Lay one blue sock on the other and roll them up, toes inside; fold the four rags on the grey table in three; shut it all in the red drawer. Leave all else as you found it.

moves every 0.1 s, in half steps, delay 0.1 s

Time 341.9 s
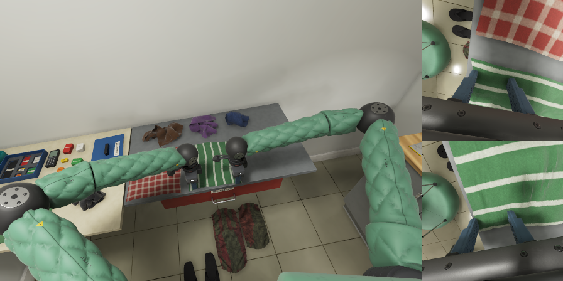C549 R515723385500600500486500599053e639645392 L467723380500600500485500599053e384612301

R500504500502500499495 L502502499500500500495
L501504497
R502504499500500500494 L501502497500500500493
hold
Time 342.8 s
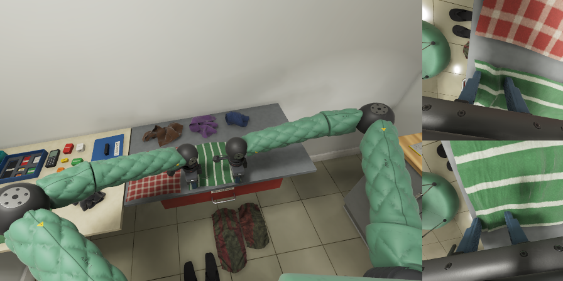C549 R515723385500600500486500599042e639645392 L467723380500600500485500599041e384613302

L501504497
R502504499501500502494 L501502497500500500495
hold
hold
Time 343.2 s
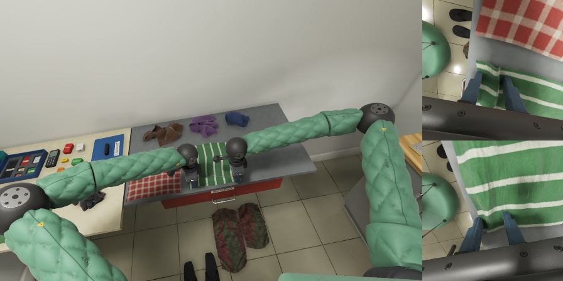C549 R515723385499600500486500599037e639645392 L467723380500600500485500599037e384612302

R502502499
R502502499502500499494 L501504497500500500494
hold
R501504497500500500500 L501502497
hold
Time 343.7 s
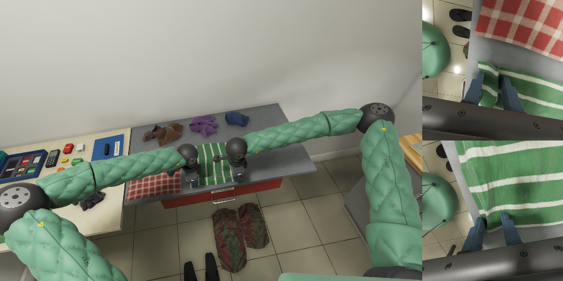C549 R515723385500600501486499599031e639645392 L467723380500600500486500599031e384613302

R502504499500500500495 L502502499500500500495
hold
R502502499 L501504497
hold
R500504500500500500495 L501502497500500500494
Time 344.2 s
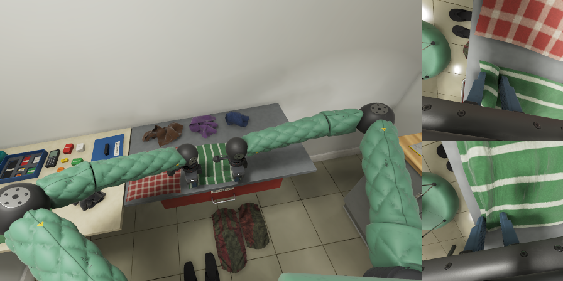C549 R515723385500600500486500599026e639645392 L467723380500600500486500599026e384613302

hold
hold
L501504497
R502502499500500500494 L501504497500500500495
hold
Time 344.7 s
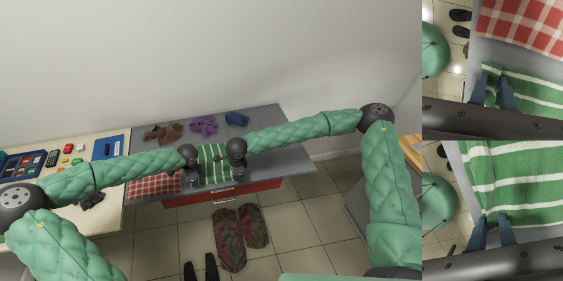C549 R515723385500600500486500599021e639645392 L467723380500600500486500599020e384613302

R502504499
L501502497
R502504499500500500494 L501502497500500500493
hold
L501504497
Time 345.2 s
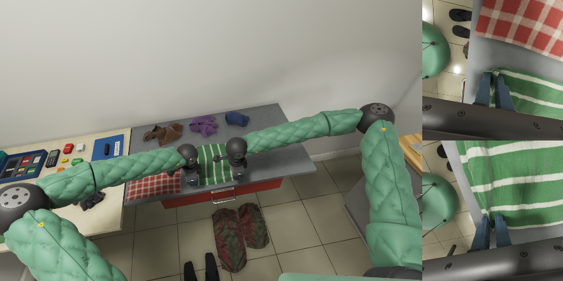C549 R515723385500600500486500599011e639645392 L467723380500600500486500599010e384613302

R502502499
R502504499500500500496 L501504497500500500497
R502504499500500500504 L501502497
R502504499
hold
R502504499502500499490 L501504497
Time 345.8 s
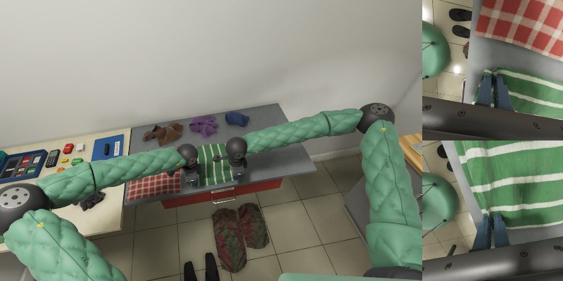C549 R515723385500600500486500599008e639645392 L467723380500600500486500599007e384613302

hold
R502504499500500500500
hold
R503502498
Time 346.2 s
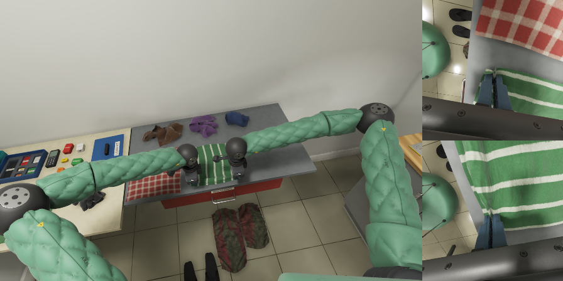C549 R515723385500600501486499599003e639645392 L467723380500600500486500599005e384613302

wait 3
R502504499 L501502497500500500495
hold
hold
L500504500
hold
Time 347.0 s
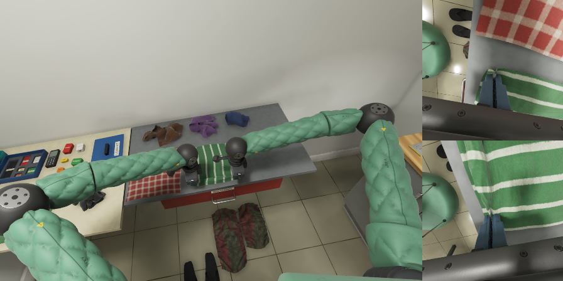C549 R515723385500600500486499599003e639645392 L467723380500600500486500599002e384613302

hold
hold
L501502497
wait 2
R503494501494500499500 L498494501494500499500
R502484503489500498500 L498486504488500501500
R501480504487500499500 L499480506487500499500
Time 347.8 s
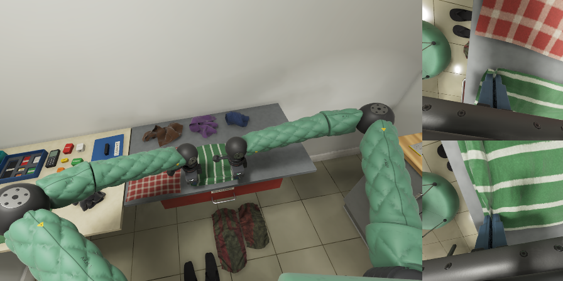C549 R515722385500600499486501599003e639645392 L467723380501600499486501599002e384613302

R501476504489500498500 L499474506487500499500
R501474504488500496500 L498474504487500499500
R500476507486500497500 L499476506487500499500
R499478510484500498500 L499478510484500498500
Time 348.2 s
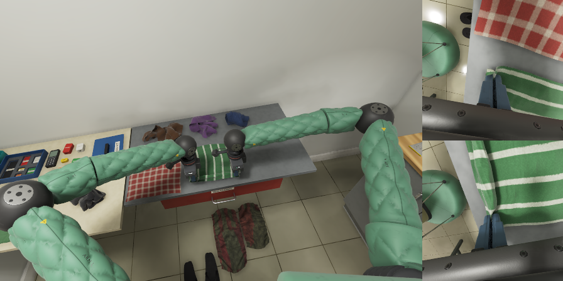C549 R515718387502599489486511598003e639645392 L466718382502599489486511598002e385613304

R500478514481500496500 L498476516480500499500
R499478517478500496500 L498476518479500497500
R498478518477500498500 L498476518479500497500
R499476517479500497500 L497478517477500498500
